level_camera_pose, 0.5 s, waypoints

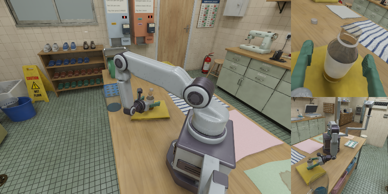R 31 482 683, 50 31 81, 85 0 -53, 100. Camera 566, 0 55 83, 100 0 0
R508620421550531581585500447100

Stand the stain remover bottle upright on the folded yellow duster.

R499609407550531580585499447100
